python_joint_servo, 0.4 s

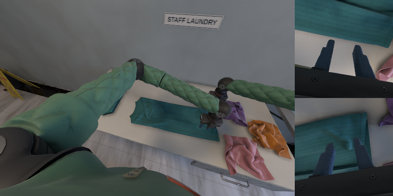R joints 81 53 -104 101 79 -70 48, 755 -317 923, 0 0 -100, 5 -100 0, 35. L joints 76 3 -104 101 73 -79 103, 543 -256 922, -1 1 -100, 4 -100 -1, 35. Torso joints 833. Base. Head 16 49. Camera 141 16 1588, 62 19 -76, 28 -96 -1
right.servo_j([1.414, 0.918, -1.823, 1.761, 1.387, -1.223, 0.842])
right.gripper.move(0.035)
left.servo_j([1.329, 0.046, -1.810, 1.757, 1.279, -1.385, 1.804])
left.gripper.move(0.035)
torso.move(0.833)
base.move(0.000, 0.000, 0.000)
head.move(0.285, 0.858)

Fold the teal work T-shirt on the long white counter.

right.servo_j([1.367, 0.920, -1.837, 1.720, 1.360, -1.172, 0.815])
left.servo_j([1.276, -0.101, -1.826, 1.539, 1.272, -1.347, 1.766])
